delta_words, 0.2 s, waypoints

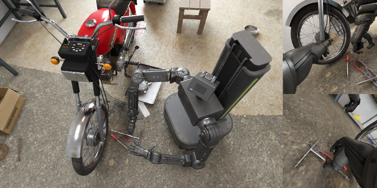R -177 1448 427, 0 100 0, -30 0 -95, 11, tips 14 23 90, 15 56 91, 5 37 62, -8 34 55, -18 33 50. L -151 1371 278, -44 84 31, 83 51 -20, 0, tips 54 -81 67, 19 -68 88, 4 -71 94, -11 -66 89, -27 -58 76. Base. Camera 1551, -7 88 47, 100 7 0

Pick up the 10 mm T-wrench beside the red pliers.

R left 25 down 50 near 12 tipaway 0 close 7t500506497i501493498m500500499r500500499l500501499 L right 0t500500499i500500500m500500500r500499501l500500500 B500500500
